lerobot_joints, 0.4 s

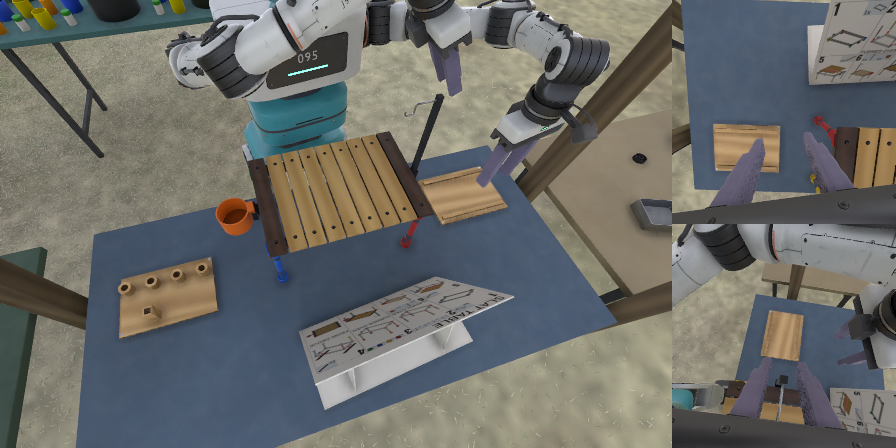R joints 117 -8 -68 65 109 -87 -1, 386 204 469, 6 48 -88, 99 -12 0, 36. L joints 108 38 -87 70 99 -107 37, 542 276 324, 0 0 -100, 6 -100 0, 56. Torso joints 388. Base. Camera 795 -232 854, -45 23 -86, 41 91 3
{"right_j1.pos": 117.1, "right_j2.pos": -7.8, "right_j3.pos": -68.1, "right_j4.pos": 64.9, "right_j5.pos": 109.4, "right_j6.pos": -87.4, "right_j7.pos": -0.9, "right_grip.pos": 28, "left_j1.pos": 107.5, "left_j2.pos": 38.3, "left_j3.pos": -87.2, "left_j4.pos": 70.3, "left_j5.pos": 98.7, "left_j6.pos": -107.2, "left_j7.pos": 36.9, "left_grip.pos": 44, "t1.pos": 387.8, "forward.pos": 0.0, "left.pos": 0.0, "turn_left.pos": 0.0}

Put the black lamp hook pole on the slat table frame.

{"right_j1.pos": 123.7, "right_j2.pos": -7.2, "right_j3.pos": -62.4, "right_j4.pos": 63.2, "right_j5.pos": 112.7, "right_j6.pos": -93.7, "right_j7.pos": 2.1, "right_grip.pos": 28, "left_j1.pos": 107.5, "left_j2.pos": 38.3, "left_j3.pos": -87.1, "left_j4.pos": 70.2, "left_j5.pos": 98.6, "left_j6.pos": -107.3, "left_j7.pos": 36.8, "left_grip.pos": 44, "t1.pos": 387.7, "forward.pos": -0.2, "left.pos": 0.0, "turn_left.pos": 0.0}
